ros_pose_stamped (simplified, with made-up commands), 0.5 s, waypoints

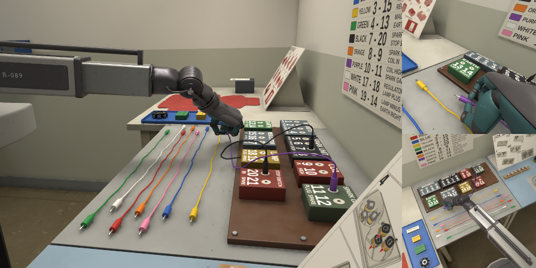R 734 285 24, -9 35 -93, 96 27 1, 0, tips 18 37 104, 19 58 104, 7 33 73, -8 28 67, -17 31 59. Base. Camera 840 -609 314, -20 93 -30, 98 20 -2
pose: {position: {x: 0.7342, y: 0.2846, z: 0.0240}, orientation: {x: -0.592, y: -0.785, z: -0.115, w: 0.144}}
gripper: {position: 0.0000}
thumb: {thumb_x: 0.0177, thumb_y: 0.0366, thumb_z: 0.1041}
index: {index_x: 0.0193, index_y: 0.0577, index_z: 0.1041}
middle: {middle_x: 0.0069, middle_y: 0.0326, middle_z: 0.0734}
ring: {ring_x: -0.0080, ring_y: 0.0284, ring_z: 0.0673}
little: {little_x: -0.0168, little_y: 0.0309, little_z: 0.0586}
base: {forward: 0.0000, left: 0.0000, turn_left: 0.000}

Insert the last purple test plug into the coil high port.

pose: {position: {x: 0.7613, y: 0.2009, z: 0.0497}, orientation: {x: -0.603, y: -0.798, z: -0.006, w: 0.021}}
thumb: {thumb_x: 0.0187, thumb_y: 0.0416, thumb_z: 0.1011}
index: {index_x: 0.0204, index_y: 0.0507, index_z: 0.1001}
middle: {middle_x: 0.0069, middle_y: 0.0326, middle_z: 0.0714}
ring: {ring_x: -0.0079, ring_y: 0.0286, ring_z: 0.0640}
little: {little_x: -0.0159, little_y: 0.0309, little_z: 0.0575}
base: {forward: -0.0001, left: -0.0002, turn_left: 0.000}
